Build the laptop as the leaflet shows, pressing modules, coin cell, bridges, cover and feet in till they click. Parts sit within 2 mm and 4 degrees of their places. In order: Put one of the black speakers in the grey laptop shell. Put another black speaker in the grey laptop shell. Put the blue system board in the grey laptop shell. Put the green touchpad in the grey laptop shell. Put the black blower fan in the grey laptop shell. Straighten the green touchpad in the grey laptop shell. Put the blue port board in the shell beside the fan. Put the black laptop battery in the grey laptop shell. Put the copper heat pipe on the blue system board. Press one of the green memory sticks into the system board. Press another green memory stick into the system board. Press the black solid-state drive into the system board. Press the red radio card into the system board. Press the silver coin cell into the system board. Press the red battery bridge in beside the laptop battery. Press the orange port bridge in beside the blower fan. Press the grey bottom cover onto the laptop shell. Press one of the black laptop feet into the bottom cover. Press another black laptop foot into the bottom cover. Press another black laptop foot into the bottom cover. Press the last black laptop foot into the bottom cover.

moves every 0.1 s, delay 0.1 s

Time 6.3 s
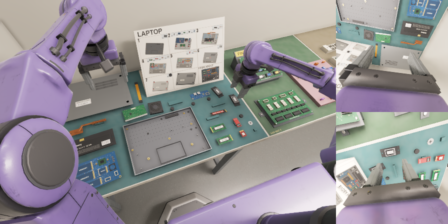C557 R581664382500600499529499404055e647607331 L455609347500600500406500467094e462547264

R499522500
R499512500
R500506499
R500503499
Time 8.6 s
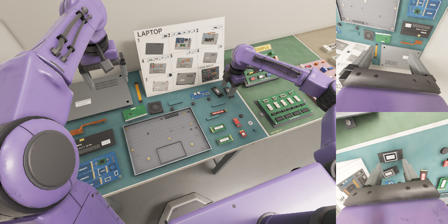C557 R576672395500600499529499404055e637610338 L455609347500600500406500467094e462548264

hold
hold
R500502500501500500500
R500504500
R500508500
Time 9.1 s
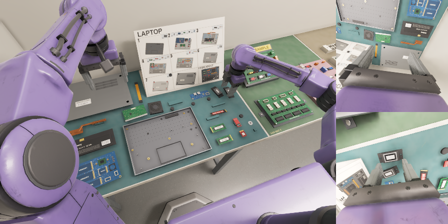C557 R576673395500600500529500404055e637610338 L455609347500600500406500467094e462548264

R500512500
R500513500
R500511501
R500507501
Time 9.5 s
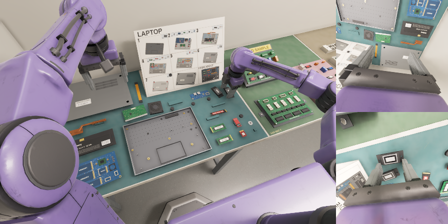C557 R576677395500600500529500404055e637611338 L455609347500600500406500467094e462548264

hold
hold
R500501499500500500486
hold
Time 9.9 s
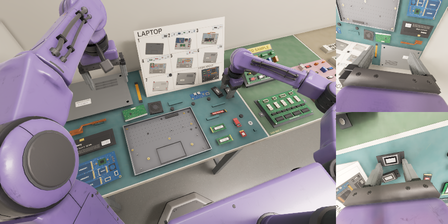C557 R576677395500600500529500404047e636612338 L455609347500600500406500467094e462548264

hold
R500501500
R500501500500500500493
R500501500500500500504
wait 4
R500495500
R500488500
R499478499
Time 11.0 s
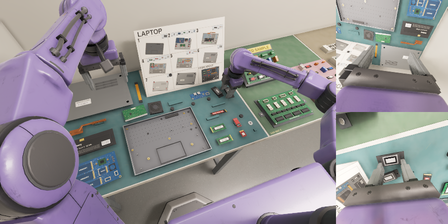C557 R576677395500600500529500404047e637611338 L455609347500600500406500467094e462548264

R498472497
R492472488
R485477477
R474486461500499500500e505494497
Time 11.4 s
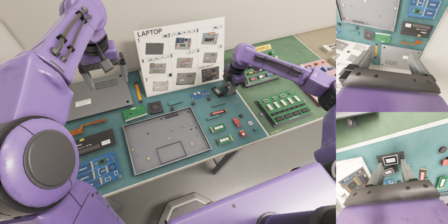C557 R574668392500600501529501404047e638607337 L455609347500600500406500467094e462548264

R465493448e503497498
R457498437e500498500
R454499432499498500500e493496504
R452500429e488495507
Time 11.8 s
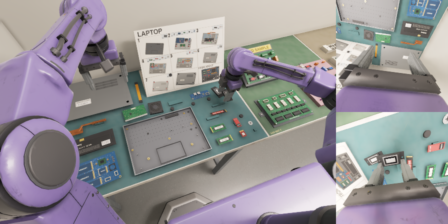C557 R564666376500600501530501405047e638606337 L455609347500600500406500467094e462548264

R452500429e482493510
R452501429499498501500e476493512
R452500429e470492514
R453500430e461494516
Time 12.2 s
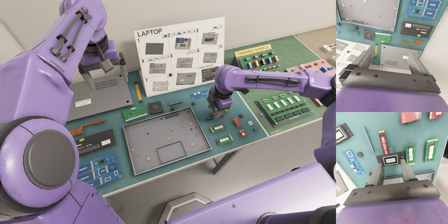C557 R549666352500600501532501405047e631604340 L455609347500600500406500467094e462548264

R455500433499498500500
R462502443
R470505455
R481507471
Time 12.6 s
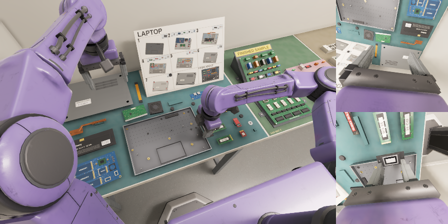C557 R535666329500600500534500406047e617601344 L454609347500600500406500467094e462547264

R490510484
R496511494
R499511498
hold
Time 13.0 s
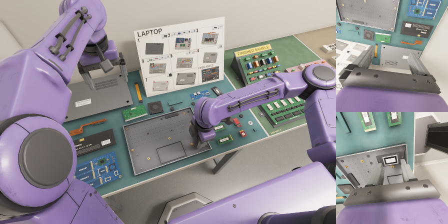C557 R533669325500600500534500406047e613602345 L455609347500600500406500467094e462547264

R500504500
hold
hold
hold
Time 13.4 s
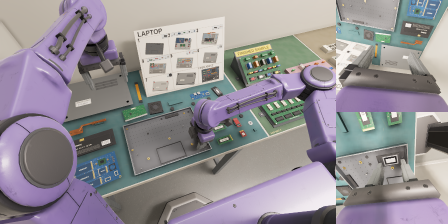C557 R533671325500600500534500406047e613603345 L455609347500600500406500467094e461547264

R500502501
R500504502
R500507502
R500510501
R500511500
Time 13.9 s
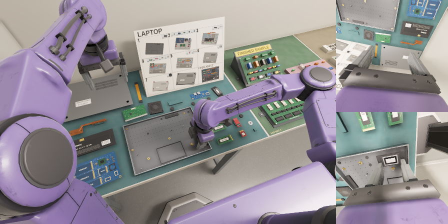C557 R533673326500600500534500406047e613604345 L455609347500600500406500467094e461547264

R500510500
R500507500
hold
hold
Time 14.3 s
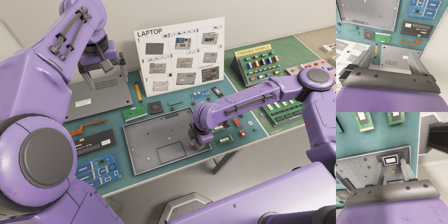C557 R533675326500600500534500406047e613605345 L455609347500600500406500467094e461547264

hold
R500500500
hold
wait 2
R500500500500500500510
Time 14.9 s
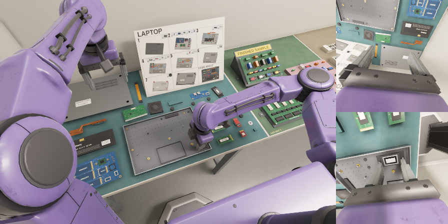C557 R533675326500600500534500406047e613605345 L455609347500600500406500467094e461547264

R500500500500500500505
hold
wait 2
R500496500
R500491500
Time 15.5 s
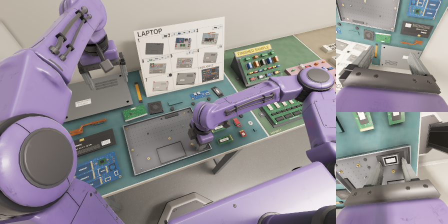C557 R533675326500600500534500406052e613605345 L455609347500600500406500467094e461547264

R500483500
R501476502
R505477511500499500500
R511482523500498500500e517496496
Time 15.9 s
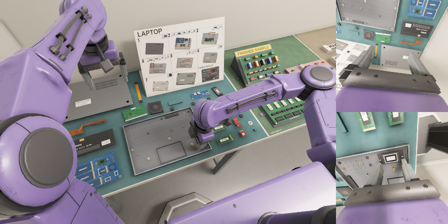C557 R533668327500600500534500406052e614600345 L455609347500600500406500467094e461547264

R520490541500497500500e527505494
R527496557500495500503e531509492
R533499568500494500500e534509490
R536500574500494500500e529508490
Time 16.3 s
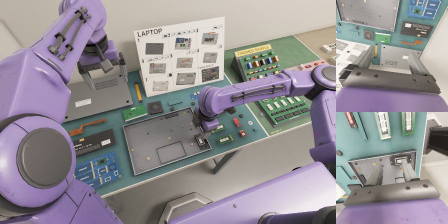C557 R539666340500600500537500407055e623602343 L455609347500600500406500467094e461547264

R537500576500494500500e522510492
R537500576501494500500e515508494
R537500576501494499500e510508496
R537500576501494500500e503508499
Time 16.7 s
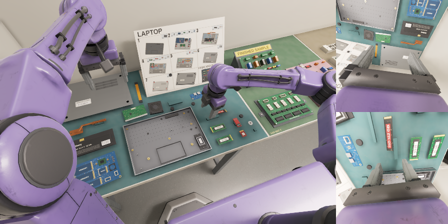C557 R551666368500600499545500411055e630605341 L455609347500600500406500467094e461547264

R534501571501495500500e497508502
R530504563501495500500e493507504
R522508546e491507504
R514512529e493509503
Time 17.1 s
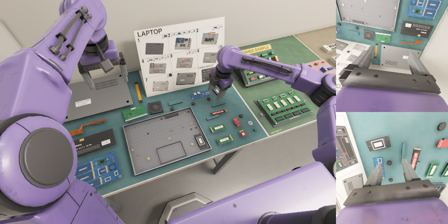C557 R560667390500600499550500413055e628607341 L455609347500600500406500467094e462547264

R506515515501499500500e494508503
R502515506
R500512502
R500508500
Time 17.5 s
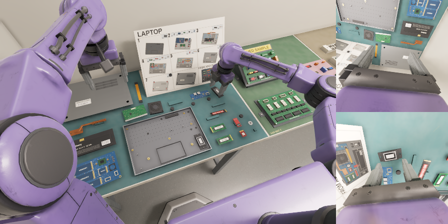C557 R562672394500600500551500414055e627610342 L455609347500600500406500467094e462547264

hold
hold
hold
R499501500
R499503501500500499500
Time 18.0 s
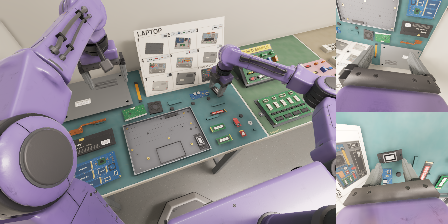C557 R562673394500600500551500414055e627610342 L455609347500600500406500467094e462547264

R498508501
R499513500
R499514500
R500512500
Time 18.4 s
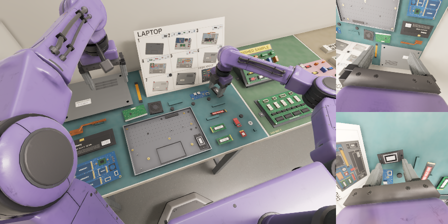C557 R561676394500600500551500414055e626611342 L455609347500600500406500467094e462547264

hold
hold
hold
R500502500499500500486
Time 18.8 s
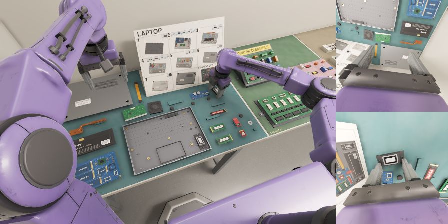C557 R561677394500600500551500414055e626612342 L455609347500600500406500467094e462547264

hold
hold
hold
R500502500500500500493
R500502500500500500504
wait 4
R500496500
R500489500
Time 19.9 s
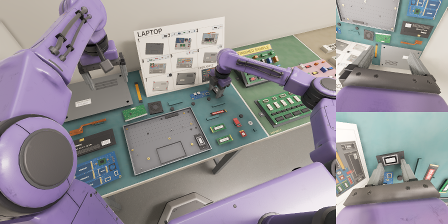C557 R561677394501600500551500414047e626611342 L455609347500600500406500467094e461547264

R500479499
R500472499500499500500e504491498
R497471496500496500500e501493500
R493476492500492500500e501494500
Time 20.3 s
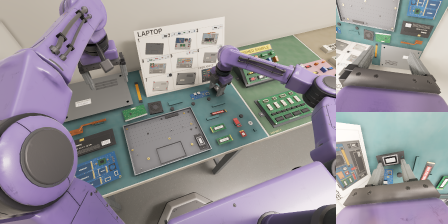C557 R561671394500600500551500414047e627609342 L455609347500600500406500467094e461547264

R485485486500486500500
R478493479500479500500
R469497470499470500500
R462499462499462500500e488504504
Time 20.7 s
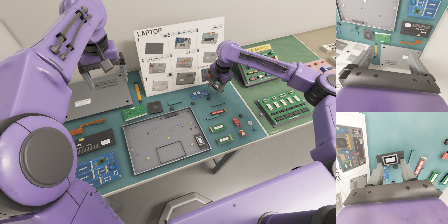C557 R555666388500600500568500427047e626607342 L455609347500600500406500467094e461547264

R455500455499455500500e485507505
R450501451500451500500e478507507
R448500449500449500500e475507507
R447500448500449500500e471508507
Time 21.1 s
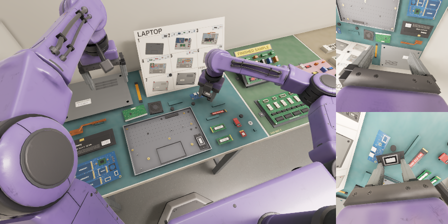C557 R543666374501600500594500465047e619609344 L455609347500600500406500467094e462547264

R448500448500448500500e465509507
R448500448500448500500e461510506
R448500448499448500500e459511504
R447500448499448500500e455512502
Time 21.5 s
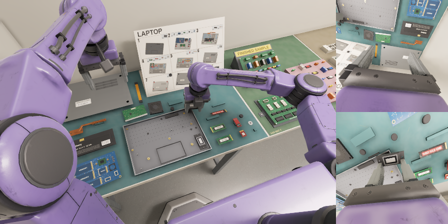C557 R526666356501600501597499524047e607612346 L455609347500600500406500467094e462547264

R447499448499448500500e452510500
R447500448500448501500e450511497
R447499448500449501500e447513493
R448500448500449501500e446514489
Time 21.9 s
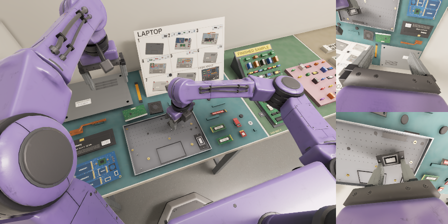C557 R507666336501600500561499579047e590616344 L455609347500600500406500467094e462547264

R448500448500449500500e443515484
R449500449500449500500
R452500452499452500500
R456500456499457501500e452510476
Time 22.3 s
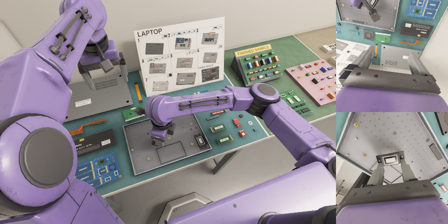C557 R493666321501600501514499599047e572620338 L455609347500600500406500467094e462547264

R464500464499464501500e462510478
R472500472500472501500e469509480
R481502481500481501500
R488505488500488501500
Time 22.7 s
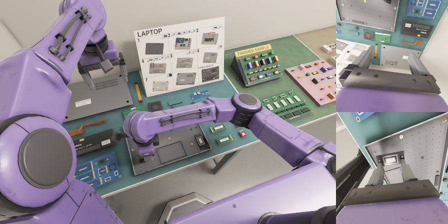C557 R481666308501600500472500596047e561623330 L454609347500600500406500467094e462547264

R494509494
R498512498500497500500
R500511500
R500509500
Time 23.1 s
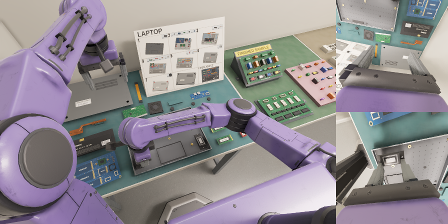C557 R479669306500600500466500594047e559625329 L455609347500600500406500467094e462547264

hold
hold
hold
hold
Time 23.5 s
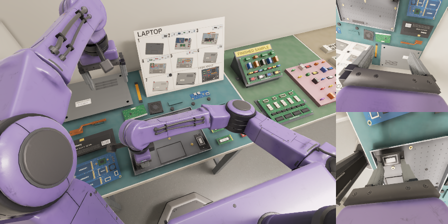C557 R479671306500600500466500594047e559626329 L455609347500600500406500467094e461547264

R500502500
R500504500
R500508500500500501500
R500510500
R501511500
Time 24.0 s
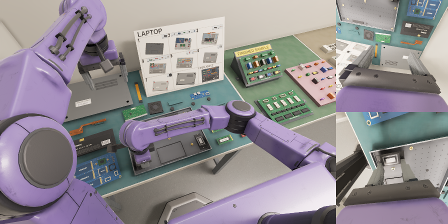C557 R479673306500600500466500594047e560627329 L455609347500600500406500467094e461547264

R501510500
Re501507498
R500504500
hold
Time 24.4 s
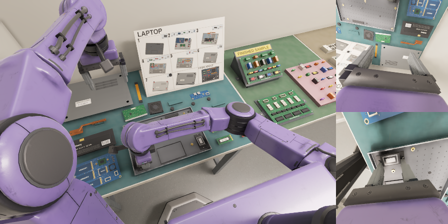C557 R479675306499600500466500594047e560629328 L455609347500600500406500467094e461547264

hold
hold
R500500500
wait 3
R500500500500500500510
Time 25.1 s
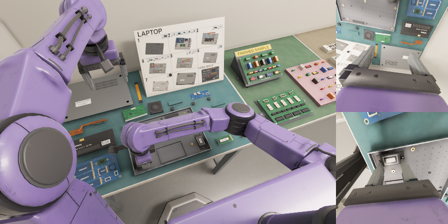C557 R479675306499600500466500594047e560629328 L455609347500600500406500467094e461547264

R500500500500500500504
L500500500500500500484
R500496500 L500504500
R500490500 L500509500
